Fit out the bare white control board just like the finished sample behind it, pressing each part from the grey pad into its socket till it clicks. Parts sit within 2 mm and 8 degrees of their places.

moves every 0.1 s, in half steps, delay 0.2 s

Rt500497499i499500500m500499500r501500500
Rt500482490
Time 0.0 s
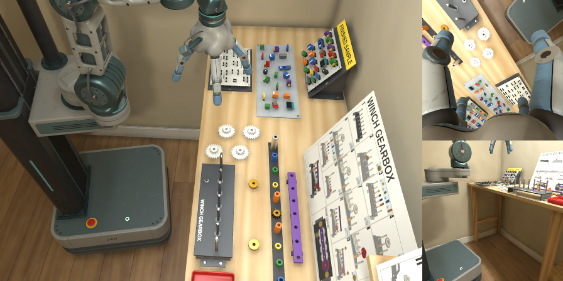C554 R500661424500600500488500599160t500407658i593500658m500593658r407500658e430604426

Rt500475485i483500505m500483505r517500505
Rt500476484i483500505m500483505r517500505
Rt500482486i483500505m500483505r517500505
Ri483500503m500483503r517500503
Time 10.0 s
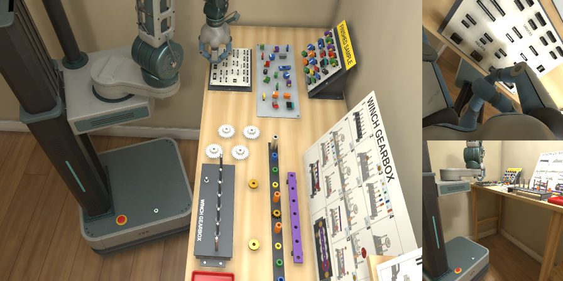C554 R503717500500600500494500400084t500373636i507500652m500477610r493500652e467605459

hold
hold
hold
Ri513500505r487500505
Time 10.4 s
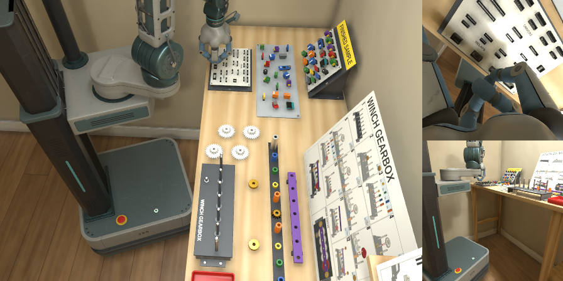C554 R503717500500600500494500400084t500373636i507500652m500477610r493500652e467605459

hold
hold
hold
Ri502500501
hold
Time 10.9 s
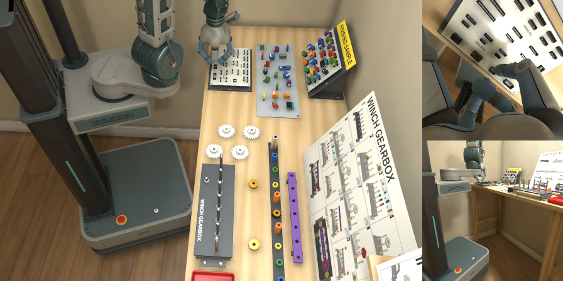C554 R503717500500600500494500400084t500373636i520500657m500477610r480500657e467605459

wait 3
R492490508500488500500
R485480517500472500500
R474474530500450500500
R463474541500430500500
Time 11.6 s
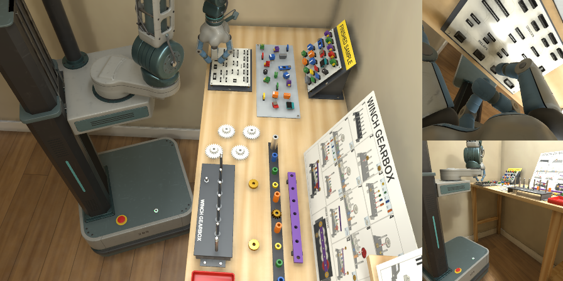C554 R501715502500600500503500400084t500373636i520500658m500477610r480500657e465604458

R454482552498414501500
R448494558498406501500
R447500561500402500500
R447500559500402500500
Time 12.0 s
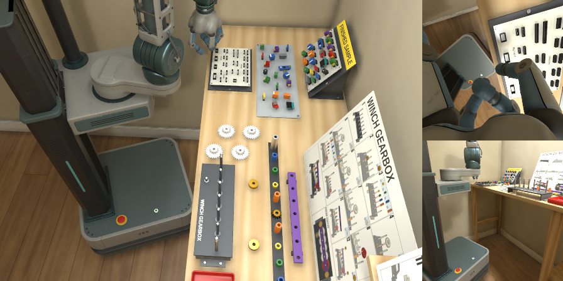C554 R492711513500600500560500420084t500373636i520500658m500477610r480500657e464604461

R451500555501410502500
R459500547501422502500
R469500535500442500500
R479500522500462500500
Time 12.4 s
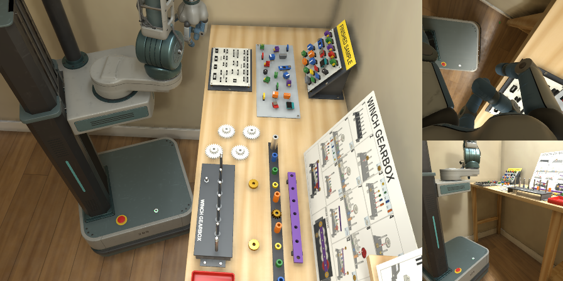C554 R482711524500600500597500476084t500373636i520500658m500477610r480500657e465604468

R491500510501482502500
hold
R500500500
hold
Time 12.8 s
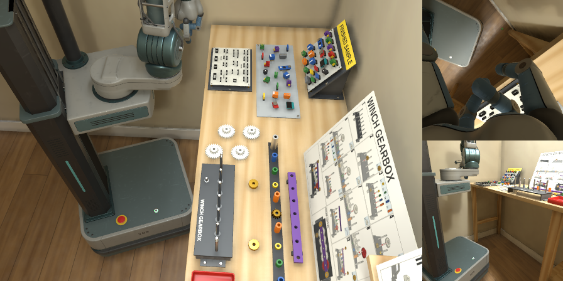C554 R479711527500600500600500494084t500373636i520500658m500477610r480500657e465604470

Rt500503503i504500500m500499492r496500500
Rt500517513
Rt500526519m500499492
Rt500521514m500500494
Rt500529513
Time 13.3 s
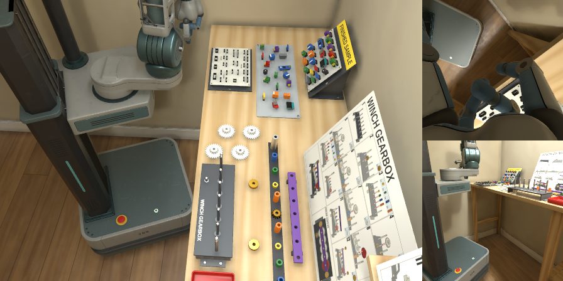C554 R479711527500600500600500493074t500383644i523500658m500476604r477500657e465604470

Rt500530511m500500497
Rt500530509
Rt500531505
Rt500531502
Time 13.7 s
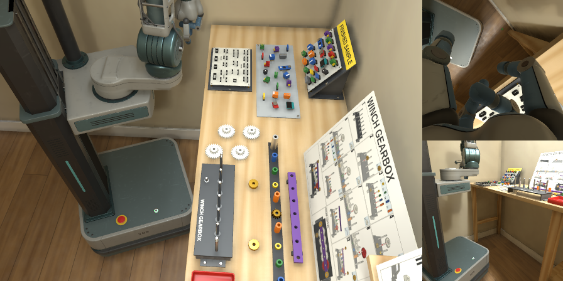C554 R479711527500600500600500493038t500419662i524500658m500477599r476500657e465604470

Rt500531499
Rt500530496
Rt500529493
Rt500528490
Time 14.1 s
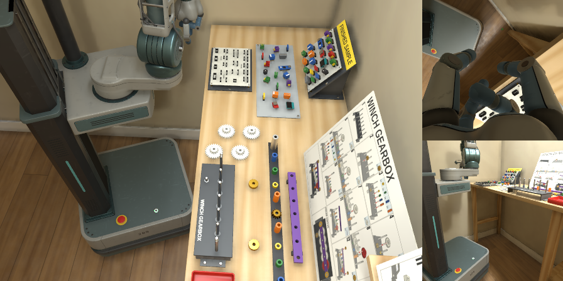C554 R479711527500600500600500493000t500457664i524500658m500476599r476500657e465604470

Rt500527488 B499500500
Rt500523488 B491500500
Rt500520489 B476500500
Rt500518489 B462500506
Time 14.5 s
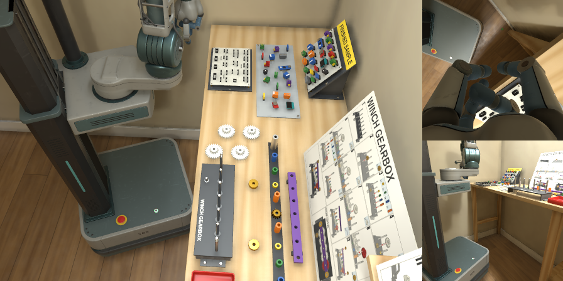C554 R479711527499600500600500493000t500492652i524500658m500476599r476500657e463604469

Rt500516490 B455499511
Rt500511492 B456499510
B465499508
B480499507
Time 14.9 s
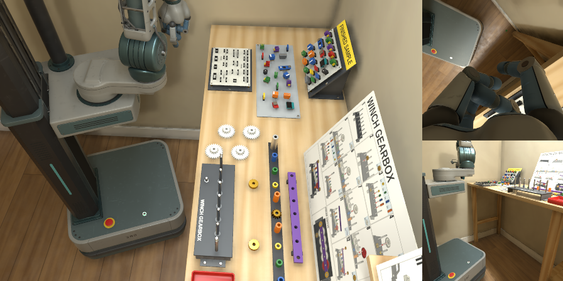C554 R462711522500600500600500492000t500511642i524500658m500478598r476500657e446604464

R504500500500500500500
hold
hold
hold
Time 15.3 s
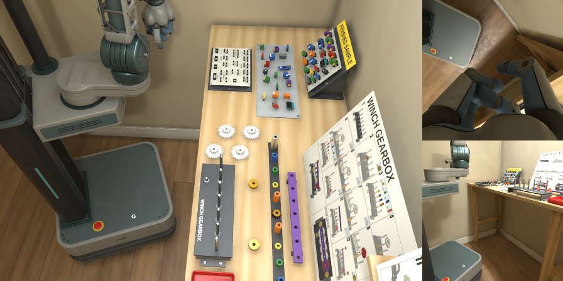C554 R454711521500600500600500494000t500513640i524500658m500479598r476500657e440604463

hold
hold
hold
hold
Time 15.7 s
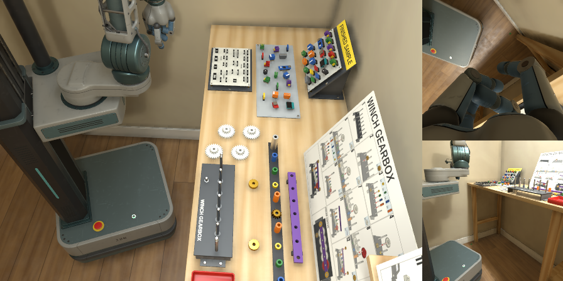C554 R455711521500600500600500493000t500513640i524500658m500479598r476500657e441604463

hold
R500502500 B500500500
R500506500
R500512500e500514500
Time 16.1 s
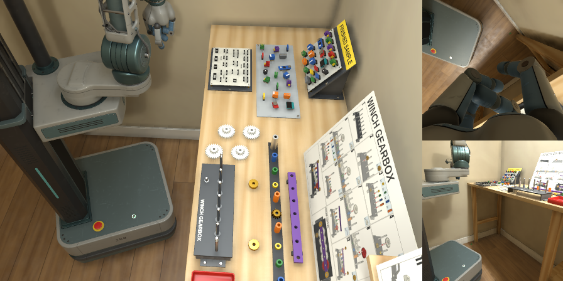C554 R455711521500600500600500493000t500513640i524500658m500479598r476500657e441604463

R500518500e498524496
R500524500e498530496
R500530500e500532500
R500538500e500538500
